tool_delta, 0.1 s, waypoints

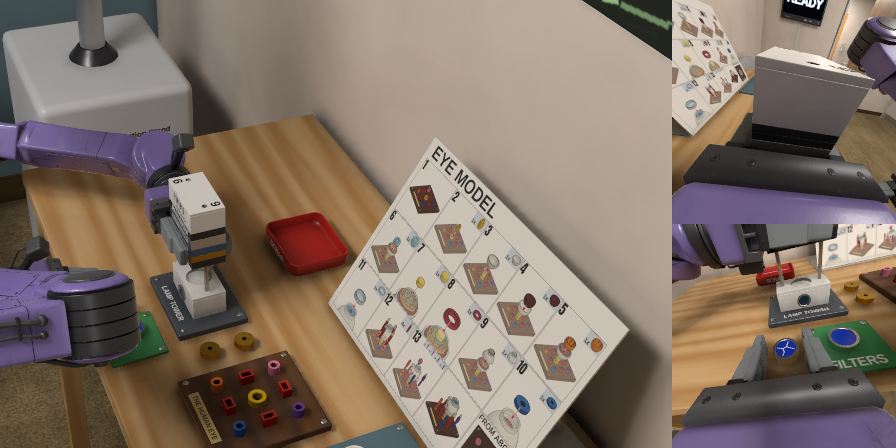R -265 974 1097, 86 31 41, 43 0 -90, 49. L -132 876 1089, 43 7 -90, -90 0 -43, 54. Camera 998, 4 60 80, 100 -6 0

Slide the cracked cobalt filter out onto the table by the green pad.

R499500500500500500499 L502500500501500499490
